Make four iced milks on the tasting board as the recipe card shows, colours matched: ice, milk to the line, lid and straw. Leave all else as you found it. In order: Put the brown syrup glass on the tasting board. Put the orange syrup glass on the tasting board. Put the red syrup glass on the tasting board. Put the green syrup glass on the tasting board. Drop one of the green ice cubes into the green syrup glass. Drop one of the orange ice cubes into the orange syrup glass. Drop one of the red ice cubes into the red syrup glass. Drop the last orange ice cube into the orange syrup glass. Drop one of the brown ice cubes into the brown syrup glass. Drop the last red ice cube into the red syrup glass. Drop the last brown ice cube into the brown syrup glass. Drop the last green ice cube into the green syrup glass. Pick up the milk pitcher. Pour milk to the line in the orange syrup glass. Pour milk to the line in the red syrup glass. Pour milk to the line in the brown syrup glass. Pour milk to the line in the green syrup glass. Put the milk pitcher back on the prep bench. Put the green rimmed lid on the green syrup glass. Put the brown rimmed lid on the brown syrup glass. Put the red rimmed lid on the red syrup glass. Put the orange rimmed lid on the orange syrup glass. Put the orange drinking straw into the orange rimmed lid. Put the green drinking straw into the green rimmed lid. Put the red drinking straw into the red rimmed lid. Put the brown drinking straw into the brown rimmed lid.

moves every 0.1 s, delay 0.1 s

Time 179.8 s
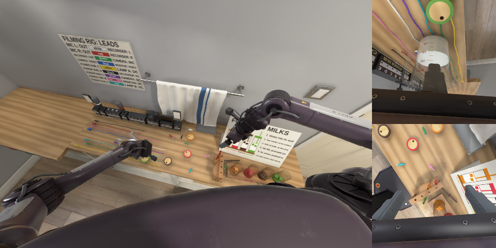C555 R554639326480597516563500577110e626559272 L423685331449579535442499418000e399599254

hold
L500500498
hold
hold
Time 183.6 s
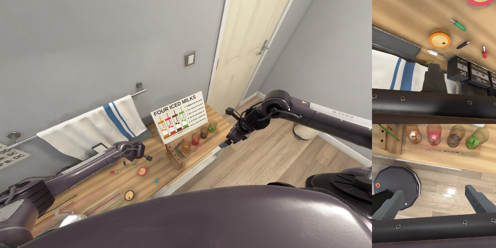C555 R554639326480597516563500577110e626559272 L414689327452582531455508411000e394596252

L457509478503478489500e485487490
L454508474503475488500e484485488
L451506469503472487500e483483487
L449502464502468487500e483481486
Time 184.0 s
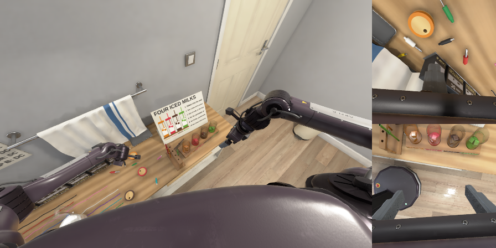C555 R554639326480597516563500577110e626559272 L395693318458588521488517402000e388590247

L449498459502465488500e484480485
L451494456501462489500e485479484
L453490452500460489500e486479484
L456486451500458490500e487478483
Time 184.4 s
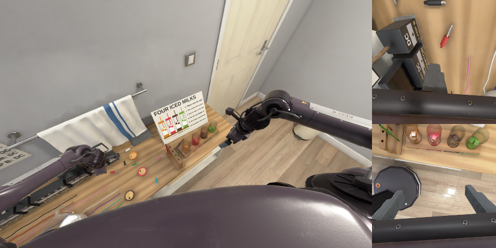C555 R554639326480597516563500577110e627559272 L373693301468595504542518411000e380581239

L460482451500456492500e489478483
L465478452499456493500e491478483
L470475453499457494500e492479484
L476473456498458495500e494480484
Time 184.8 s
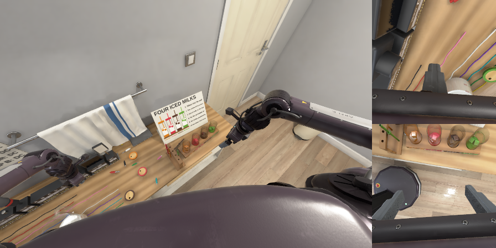C555 R554639326480597516563500577110e627559272 L356686279484598488590509456000e375570230

L480472460498460496500e495482486
L484473464498462496500
L488474469497465497500
L491476473497470497500
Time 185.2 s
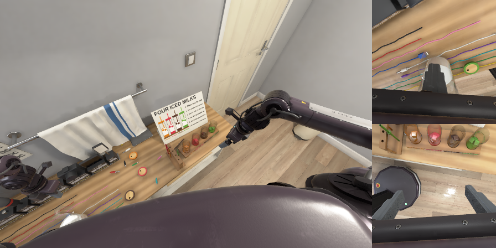C555 R554639326480597516563500577110e627559273 L346674262501598481599502516000e373561223

L494479478498475498500
L496482483498479499500
L498486488499485499500
L499491492499491499500
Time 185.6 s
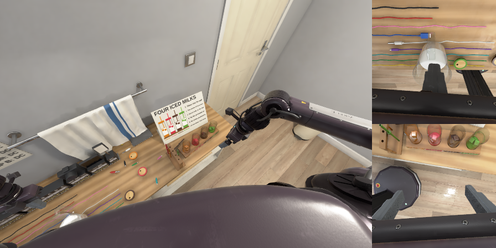C555 R554639326480597516563500577110e627559273 L343665253512597480584501554000e372556218

L500496496499495499500
hold
L501499499
hold
